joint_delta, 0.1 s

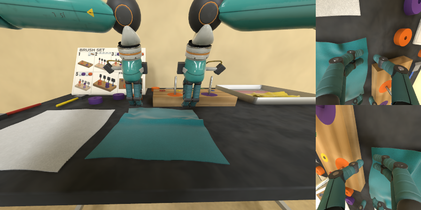R joints 97 53 -68 109 64 -86 -101, 552 -102 42, 38 -1 -93, -93 2 -38, 22, tips 0 -20 146, 12 19 147, -12 18 147. L joints 100 49 -70 104 -116 85 75, 563 72 43, 37 0 -93, 93 -5 37, 23, tips 0 21 146, 12 -19 147, -12 -19 147. Torso joints 406. Base. Head 0 20. Camera 192 0 155, 94 0 -34, 0 -100 0

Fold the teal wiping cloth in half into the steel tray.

R504504515509560477498517t500491500i500509500m500509500 L503502514509551527504518t500509499i500491499m500491500 B500500500
